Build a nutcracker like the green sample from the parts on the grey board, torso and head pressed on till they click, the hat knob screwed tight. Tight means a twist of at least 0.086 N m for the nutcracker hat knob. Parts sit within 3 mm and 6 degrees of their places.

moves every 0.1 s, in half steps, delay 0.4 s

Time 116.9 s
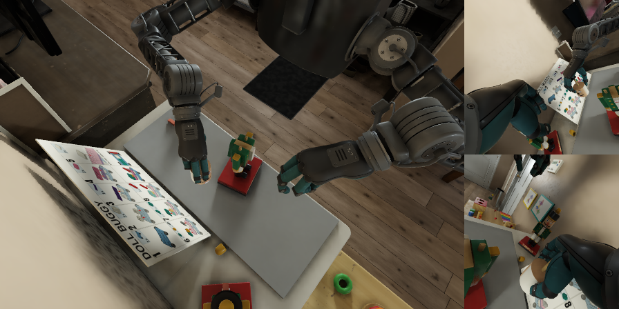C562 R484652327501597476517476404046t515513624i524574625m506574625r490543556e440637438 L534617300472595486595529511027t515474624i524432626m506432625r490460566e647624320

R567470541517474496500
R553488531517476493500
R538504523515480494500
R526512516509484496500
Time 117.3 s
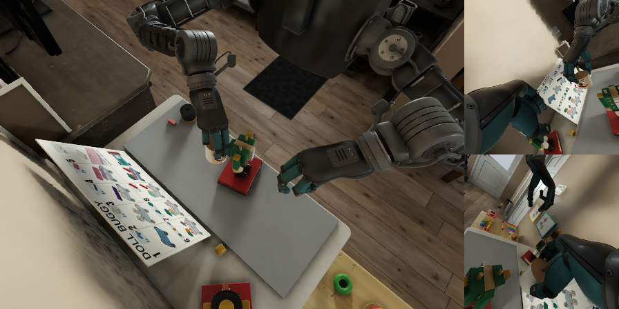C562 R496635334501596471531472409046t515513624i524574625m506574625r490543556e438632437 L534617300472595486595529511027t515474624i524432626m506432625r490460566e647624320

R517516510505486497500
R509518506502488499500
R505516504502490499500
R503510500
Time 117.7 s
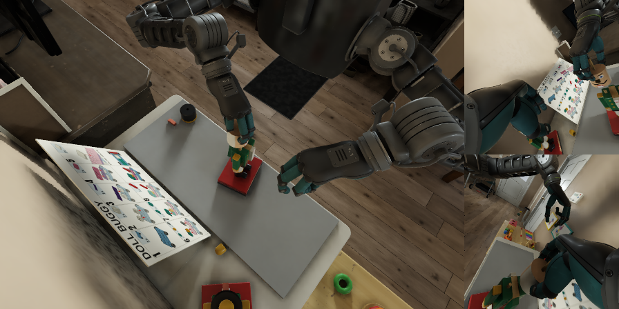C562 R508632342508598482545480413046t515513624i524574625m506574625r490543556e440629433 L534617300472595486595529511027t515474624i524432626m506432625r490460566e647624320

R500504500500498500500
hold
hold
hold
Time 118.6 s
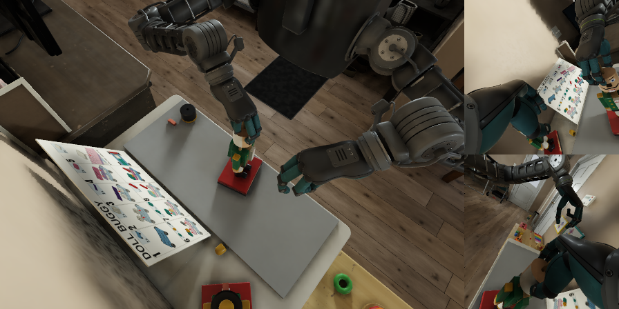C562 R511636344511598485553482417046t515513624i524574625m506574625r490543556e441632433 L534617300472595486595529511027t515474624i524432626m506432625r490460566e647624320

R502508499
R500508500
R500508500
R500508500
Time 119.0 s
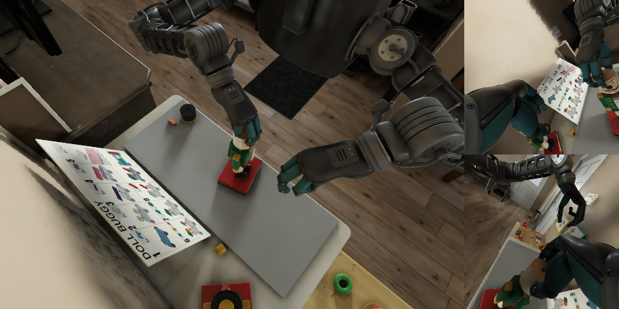C562 R511638343509599487555484418046t515513624i524574625m506574625r490543556e441632432 L534617300472595486595529511027t515474624i524432626m506432625r490460566e647624320

R500506500
R500506500
hold
hold
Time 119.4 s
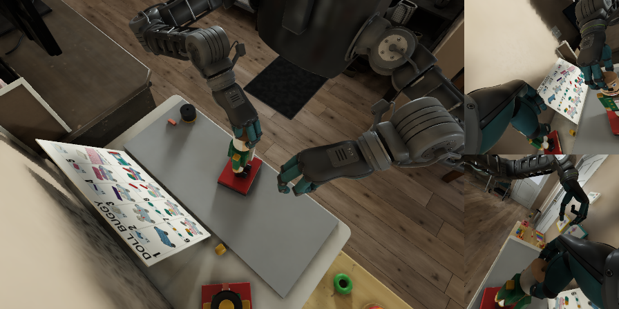C562 R511640343509599487555485418046t515513624i524574625m506574625r490543556e441633432 L534617300472595486595529511027t515474624i524432626m506432625r490460566e647624320

R500516500t504544486i497479495m500480493r500501500
R500526500t504547484i497477494m500479492
R498530501t504548483m500478492
R500532503
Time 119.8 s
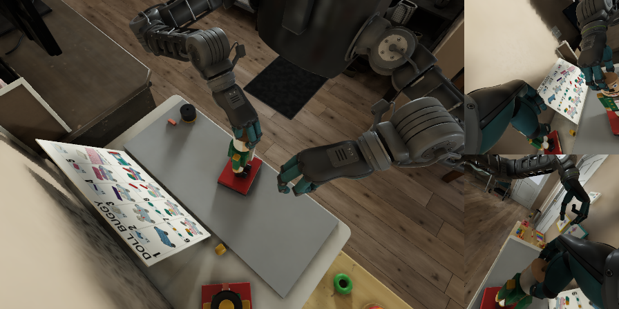C562 R511640343509599487555485418046t515512624i524574625m506574625r490543556e441633432 L534617300472595486595529511027t515474624i524432626m506432625r490460566e647624320

R502534503
R500532503503500500500t504547484
R500534503
hold
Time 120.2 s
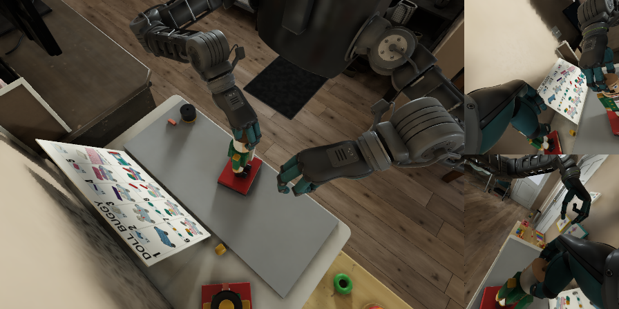C562 R511642343509599486555484418046t515513624i523575625m506574625r490543556e441634433 L534617300472595486595529511027t515474624i524432626m506432625r490460566e647624320

hold
hold
hold
hold
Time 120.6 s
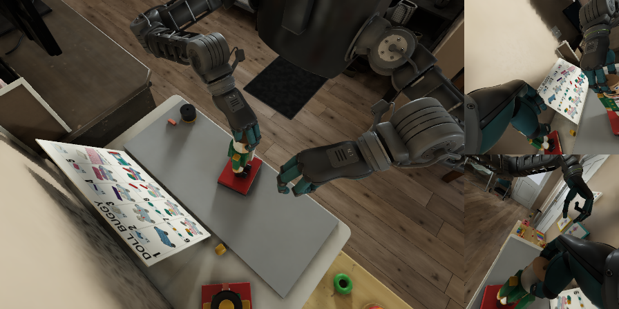C562 R511644343508599487555484418046t515514624i523575625m506574625r490544556e441635434 L534617300472595486595529511027t515474624i524432626m506432625r490460566e647624321

hold
R501520502
R500514500
R500508500
R500502500
R500500500
R502498499e499492498
R500496497
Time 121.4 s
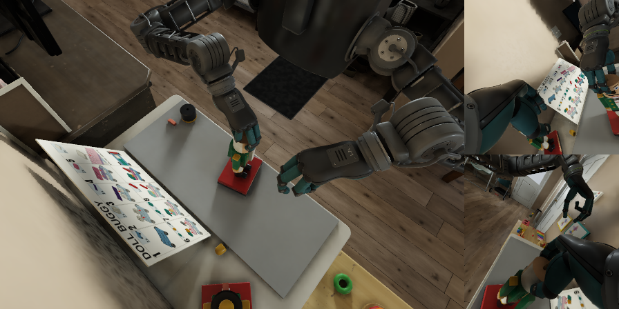C562 R511644343508599487555485418046t515514624i523575625m506574625r490544556e441635433 L534617300472595486595529511027t515474624i524432626m506432625r490460566e647624320

hold
R500498500
R500502500t503537491i499482496m500483495
Rt501513499i500494499m500494499
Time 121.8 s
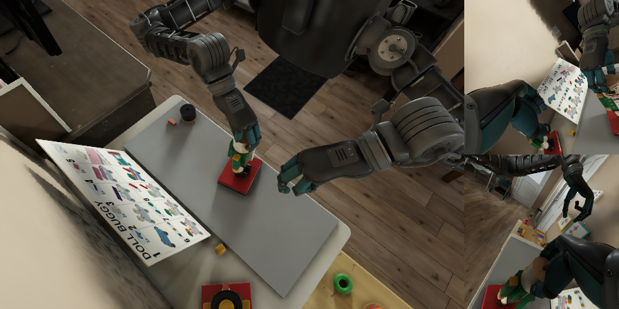C562 R511643343508599488555486418046t515513624i523575625m506574625r490544556e441634433 L534617300472595486595529511027t515474624i524432626m506432625r490460566e647624320

Rt500499500i500501500m500501500
Rt500497500i499503500m500503500
R500502500t500496499i499505500m500505500
Rt500490499i499514500m500514500r500498504
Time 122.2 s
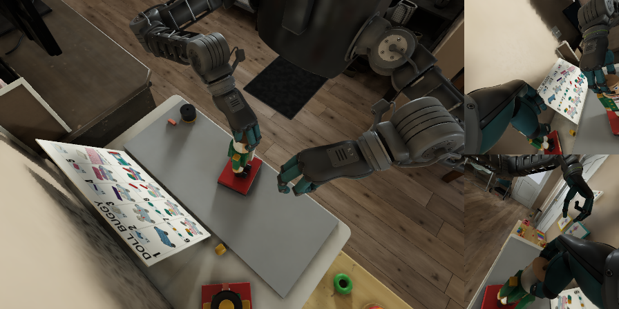C562 R511643343508599488555485418046t515513624i524575625m506574625r490544556e441634433 L534617300472595486595529511027t515474624i524432626m506432625r490460566e647624320

Rt500493500i500510500m500511500r500497506
Rt500498501m500506500r500497507
Rt500502501i501500500r500499506
Rt500503500
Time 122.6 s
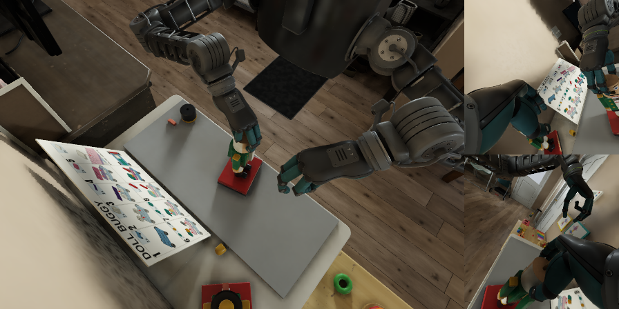C562 R511644343508599488555485418055t515509624i523579625m506579625r490543556e441634433 L534617300472595486595529511027t515474624i524432626m506432625r490460566e647624320

Rr500500502
Rr500500501
hold
R499498498
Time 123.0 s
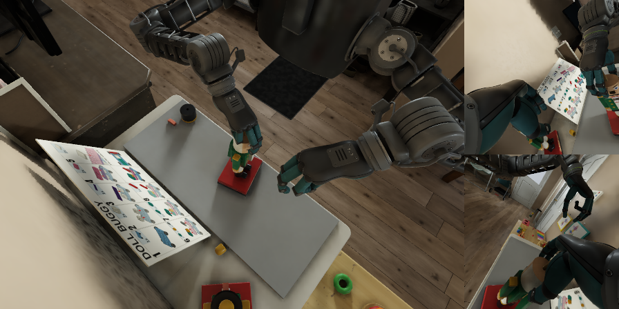C562 R511644343508599488555485418068t515504625i524588625m506588625r490540564e441634433 L534617300472595486595529511027t515474624i524432626m506432625r490460566e647624320

R493490497
R488480496
R480470492
R476464490
R478466489
R482472488
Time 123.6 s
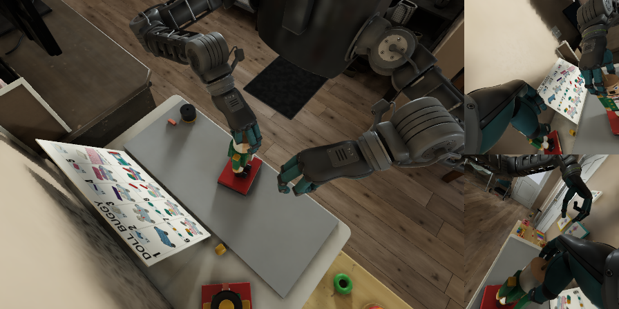C562 R510642343508599488555485418067t515506624i524588625m506588625r490540566e441634433 L534617300472595486595529511027t515474624i524432626m506432625r490460566e647624320

R484482494
R486490500
hold
R498498501
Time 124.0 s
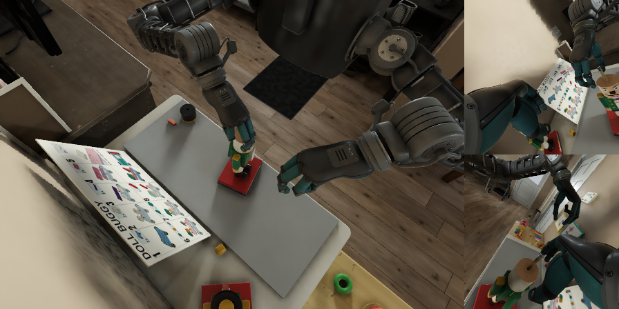C562 R506635341508599487555485418067t515506624i524588625m506588625r490540566e441630432 L534617300472595486595529511027t515474624i524432626m506432625r490460566e647624320

hold
hold
hold
Rt500498500i499503500m500494499
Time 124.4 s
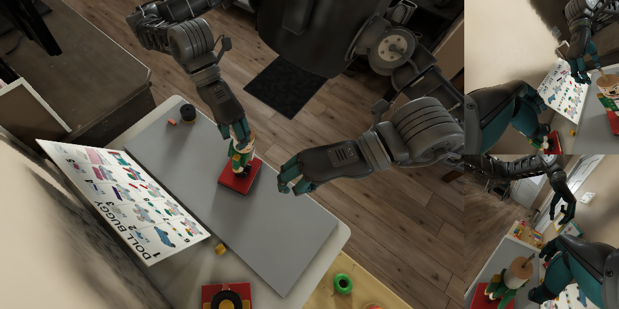C562 R504633340508599488555485418067t515506624i524588625m506588625r490540566e440629432 L534617300472595486595529511027t515474624i524432626m506432625r490460566e647624320

Rt500493501i496509501m499478490
Rt500487500i494514499m499464472
Rt500485499i493513498m500465460
Ri495508498m502480463
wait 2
Rt500499500m500500497
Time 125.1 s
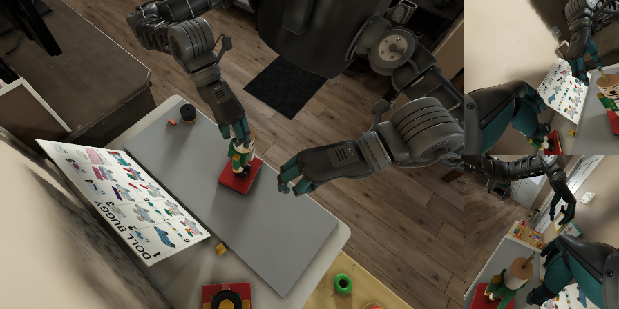C562 R504633340508599488555485418067t515498625i520597626m504563613r490540566e440629432 L534617300472595486595529511027t515474624i524432626m506432625r490460566e647624320

R497500500500498500500t500510501i500495501
R487502495500492500500t500516501i500489501
R474506491498486501500t500514501i499486501
R462510487498478501500i499487500
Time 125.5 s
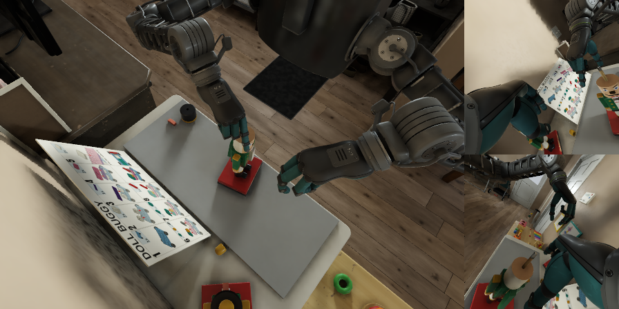C562 R504633340508599488555485418071t515488623i515605624m506543576r490540566e440629432 L534617300472595486595529511027t515474624i524432626m506432625r490460566e647624320

R453512489497472502500i500487500
R445516494495468503500t500502498i500488500
R440522501492468506500t500508499i500488500
R439526506488468511500t500511500i500488500
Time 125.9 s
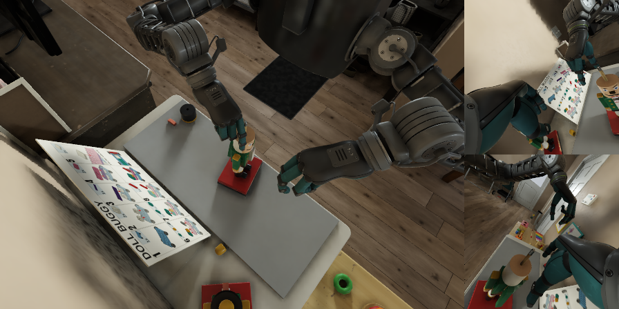C562 R501634339509599488559485421052t515502626i515594625m506543575r490540566e440630432 L534617300472595486595529511027t515474624i524432626m506432625r490460566e647624320

R440526512485470513500t500511500i500488500
R442528518484472516500t500510500i500495500
R444530524485472520500t500510500i500496500
R446532528486472522500t500510500
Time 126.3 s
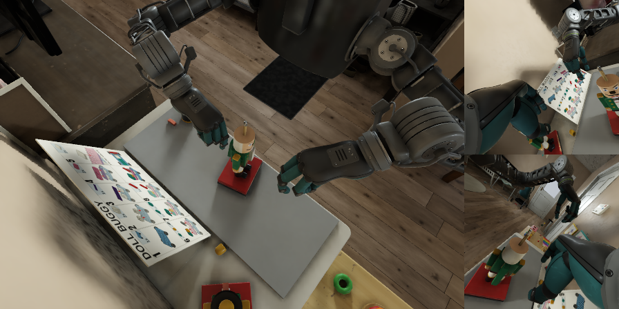C562 R490637338509599486576484437038t515507624i515578625m506543575r490540566e440632434 L534617300472595486595529511027t515474624i524432626m506432625r490460566e647624320

R448534531489474522500t501508498i502487497m500500499r500500499e486502536
R448536534492474523500t500503500i500499500r500500501e486498536
R448536537494474523500t501510498i501491498m500500499r500500499
R448540541499472523500t502521493i503483493m500500497r500500497
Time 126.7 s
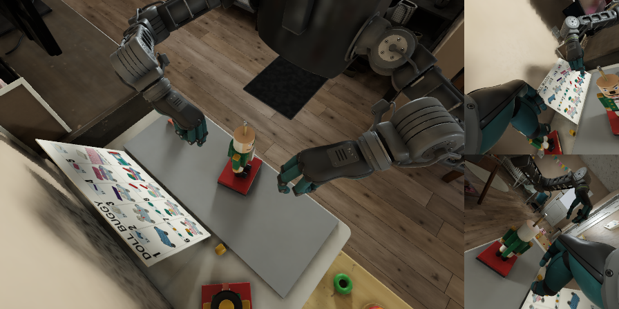C562 R477643342502597476589487457020t515521624i515568625m506543575r490540566e438636440 L534617300472595486595529511027t515474624i524432626m506432625r490460566e647624320

R449542545502470520500t499498501i499505501m500500501r500500501
R449544550507468517500i498512503r500500502
R451544552511468512500t499488503m500500502
R455544551512466506500
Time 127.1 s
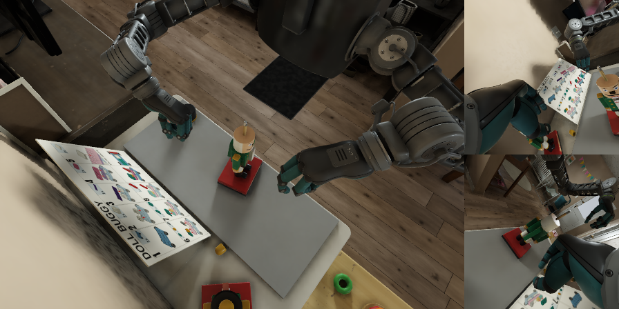C562 R465650348492594468597500476008t515529624i516562625m506543574r490540566e436636448 L534617300472595486595529511027t515474624i524432626m506432625r490460566e647624320

R462542551514466502500
R467540550515468497500
R470538548516468491500
R473538545514468488500
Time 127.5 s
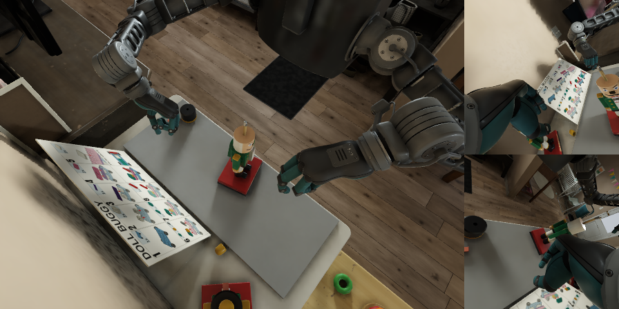C562 R454660359488594469599513499011t515528624i515565625m506543575r490540566e434637454 L534617300472595486595529511027t515474624i524432626m506432625r490460566e647624320

R479536544511468488500e496492505
R485536545510468486500e491478509
R485534545508468487500e490474507
R490536546505466487500e492478513
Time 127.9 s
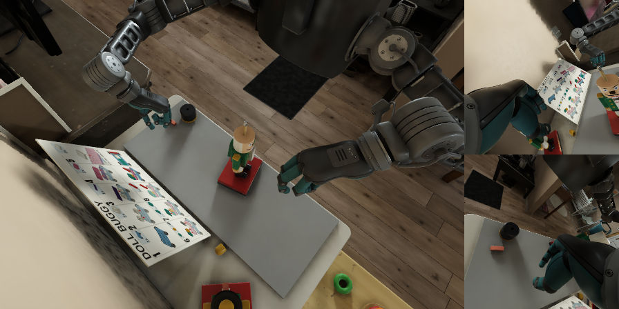C562 R447668370497597476596509525012t515527624i515566625m506543575r490540566e434638457 L534617300472595486595529511027t515474624i524432626m506432625r490460566e647624320

R496536547504466488500e492478513
R505534545500468493500e493482517
R509532540496472498500e496492525
R511526534497478500500
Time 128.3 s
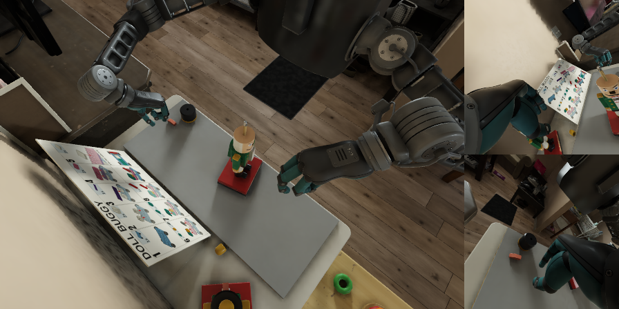C562 R444676380512598484588497547012t515527624i515566625m506543575r490540566e433635459 L534617300472595486595529511027t515474624i524432626m506432625r490460566e647624320

R511520526497482500500
R510514518497486502500
R509510513498490501500
R506506508500494500500
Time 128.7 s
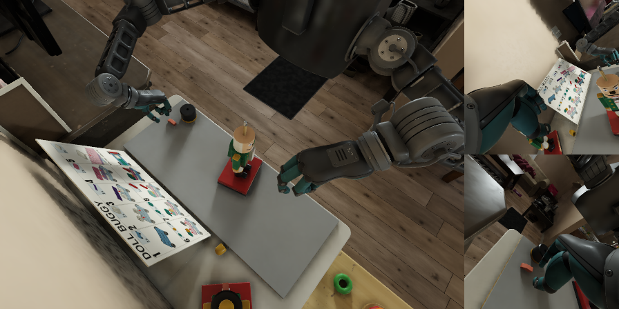C562 R445683390521597487574493567012t515527624i515566625m506543575r490540566e431632463 L534617300472595486595529511027t515474624i524432626m506432625r490460566e647624320

hold
hold
hold
hold
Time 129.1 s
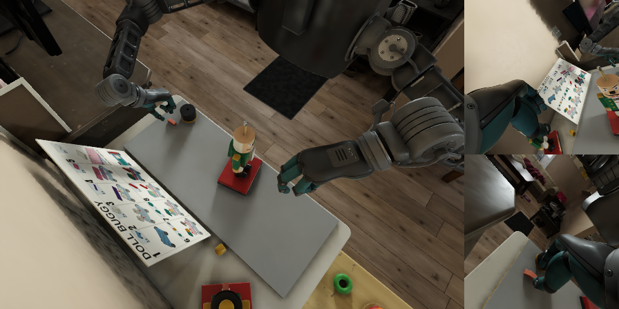C562 R447687394522597488567494574012t515527624i515566625m506543575r490540566e431633465 L534617300472595486595529511027t515474624i524432626m506432625r490460566e647624320

R502514499500498500500
R503528498498496501500
R503532498
R503528498
R502522499
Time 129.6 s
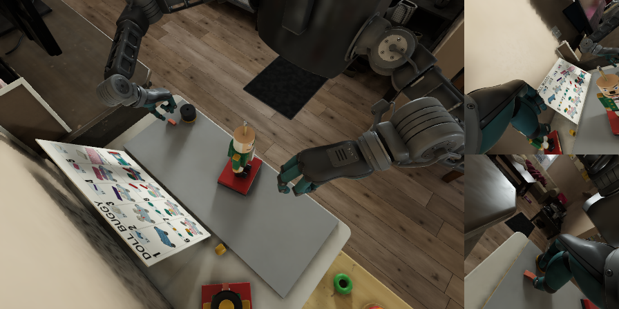C562 R448687395522597488566494575012t515527624i515566625m506543575r490540566e431633466 L534617300472595486595529511027t515474624i524432626m506432625r490460566e647624320

R503516500
R502508499
hold
hold
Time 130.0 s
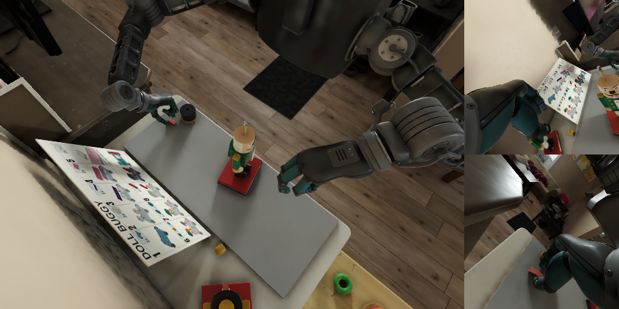C562 R448693394522597488565495576012t515527624i515566625m506543575r490540566e432635465 L534617300472595486595529511027t515474624i524432626m506432625r490460566e647624320

R500500500
hold
R500502500
R500506500
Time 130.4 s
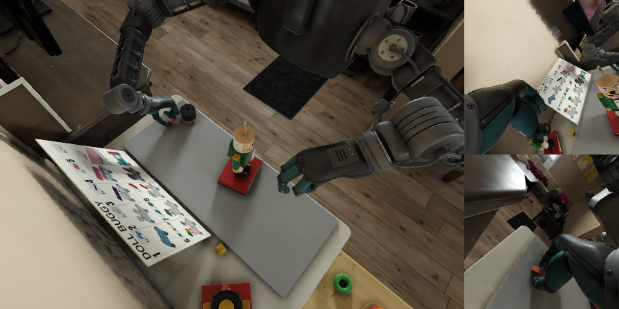C562 R448695394522597488565495576012t515527624i515566625m506543575r490540566e432636464 L534617300472595486595529511027t515474624i524432626m506432625r490460566e647624320

R500506500
R500506500
R500500500
hold
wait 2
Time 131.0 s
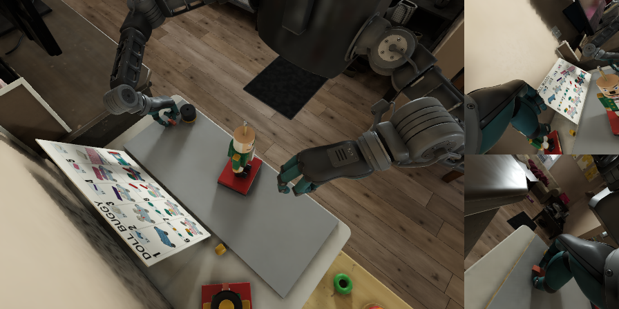C562 R448696394522597488565495576012t515528624i515566625m506543575r490540566e432636464 L534617300472595486595529511027t515474624i524432626m506432625r490460566e647624320

Rt500500501
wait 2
R503502500
Rt500506500i500496500
hold
Rt500507499i500496500
Rt500507499i500496500
Ri500496500
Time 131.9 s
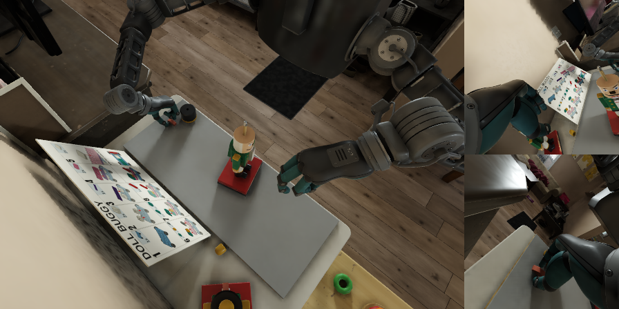C562 R448696394522597488565495576012t515528625i515566625m506543575r490540566e432636464 L534617300472595486595529511027t515474624i524432626m506432625r490460566e647624320

R500502500t500505500i500495500
Rt501501499i500498499
Rt501506498i501494498m500500498r500500499
Rt502511496i502489496m500500497r500500497
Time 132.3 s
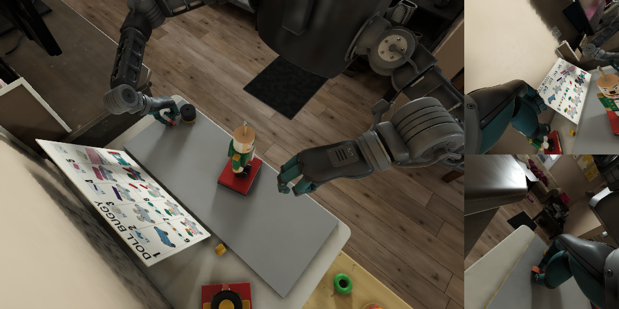C562 R449696394522597488565495576002t514535624i515561625m506543574r490540566e432636464 L534617300472595486595529511027t515474624i524432626m506432625r490460566e647624320

Rt502513496i502489496m500500497
Ri502489496m500500497r500500497
Rt502509498i501493498m500500497r500500497
Rt501505499i500496499m500500497
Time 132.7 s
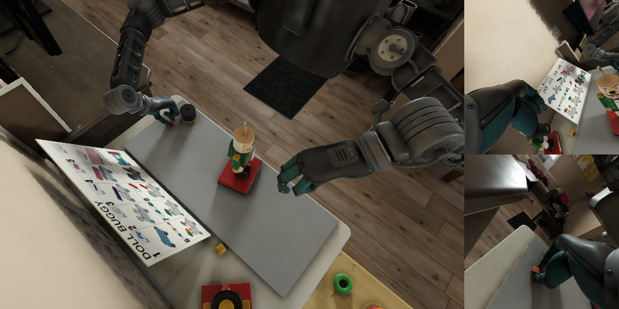C562 R449696394522597488565495576001t514535624i516559625m506544573r490540566e432636464 L534617300472595486595529511027t515474624i524432626m506432625r490460566e647624320

Rm500500497r500500497
Rt502507498i501494498m500500497
Rt502506498i501495498m500500497r500501498
Rt502507498i501494498m500501498
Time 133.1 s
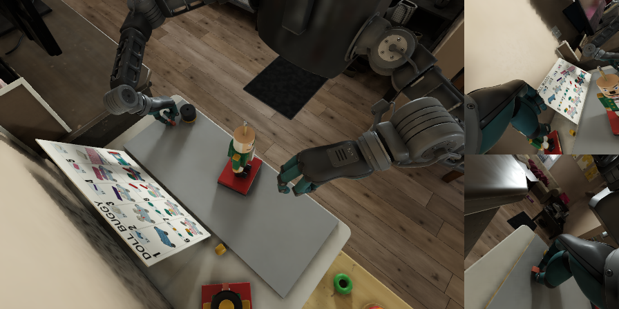C562 R448696394522597488565495576000t514536624i516558625m506544570r490540562e432637464 L534617300472595486595529511027t515474624i524432626m506432625r490460566e647624320

Rt501505499i500495499r500501499
hold
hold
Rt502506498i501493498
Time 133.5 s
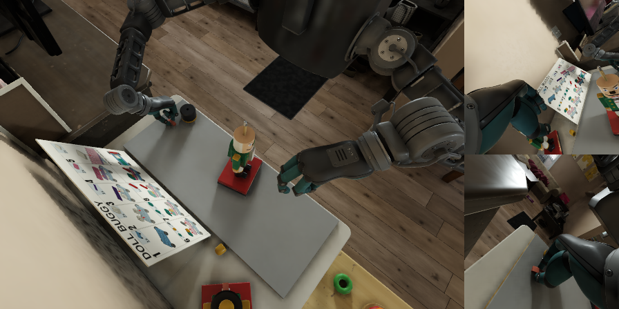C562 R449696394522597488565495576000t515536624i516559625m507544566r490541559e432636464 L534617300472595486595529511027t515474624i524432626m506432625r490460566e647624320

Rt502508497i501492497r500501499
R504496502502502499500t502510497i502490497m500500499
R508482504502506499500t502506498i501495498m500500498r500501499
R512468506503512500500t501505499i501496499m500500499
R516458509506518501500m500500501r500500501
R523448508506522501500r500499501
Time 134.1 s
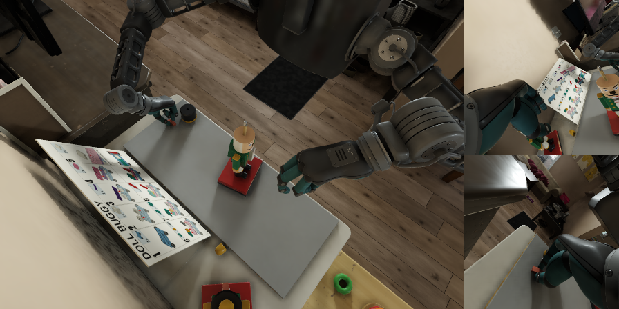C562 R449696394522597488565495576001t515536624i516559625m507545565r490542558e432636464 L534617300472595486595529511027t515474624i524432626m506432625r490460566e647624320

R530436508507526500500
R537428508508532501500i500494498
R542424505508536501500t501507498i501492498e494472526
R546424502507536503500t501508497i501491497m500500499r500501499e494470526
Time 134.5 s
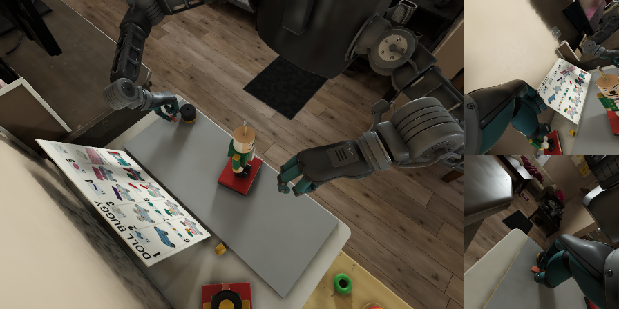C562 R451690395520597489571493570001t515536624i516559626m507545564r490543557e432635467 L534617300472595486595529511027t515474624i524432626m506432625r490460566e647624320

R549428500503538505500t501510497i502490497e496472525
R552434498502538506500t501511496i502489496m500500498r500501498
R553440495500538507500t501512496i502488496
R552444491497538507500
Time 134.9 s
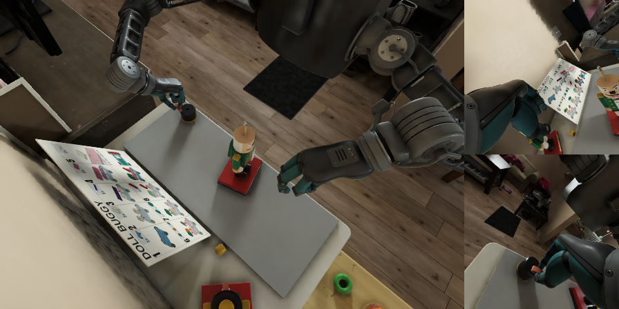C562 R458675397516598490585491552001t515536624i516559625m507545565r490542558e431630473 L534617300472595486595529511027t515474624i524432626m506432625r490460566e647624320

R552446488495536506500
R553450485493536505500
R555454484492538503500
R555456481490538500500t501510496i501490496
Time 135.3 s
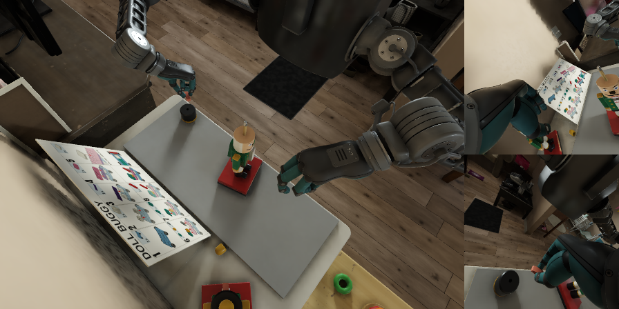C562 R469661396508599488596496527000t515536624i516558625m507545563r490543556e430625478 L534617300472595486595529511027t515474624i524432626m506432625r490460566e647624320

R556458478488538496500t501512496i501488496e500478503
R554462477488536494500
R555466474490536492500i502489496
R555470471490536490500
